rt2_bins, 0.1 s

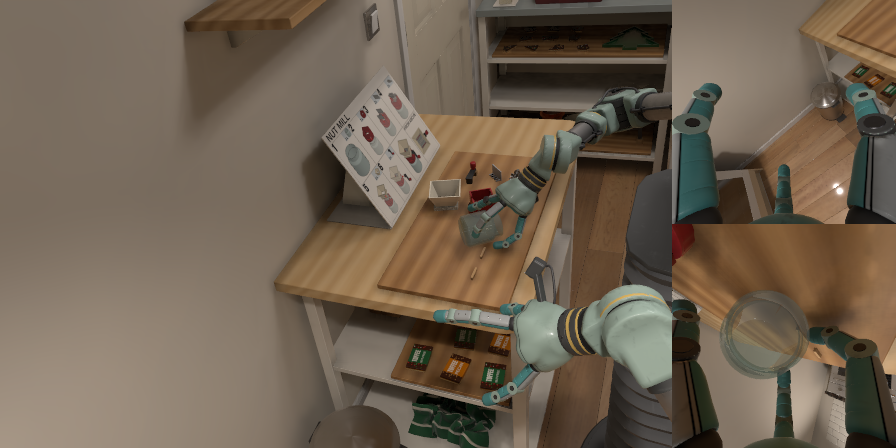R 519 -83 57, 56 42 -71, -60 80 0, 102, tips 0 -101 137, 33 19 147, -33 19 147. L 362 433 282, 84 -13 -52, -21 -97 -9, 142, tips 0 82 147, 71 -41 147, -71 -41 147. Base. Camera 148 1037 986, 46 -67 -58, -87 -45 -18

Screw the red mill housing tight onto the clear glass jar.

0 128 128 128 128 128 128 104 128 133 131 126 127 129 130 127 129 128 128 128 128 128 128 0 128 128 128 128 128 128 128 128 128 128 128 128
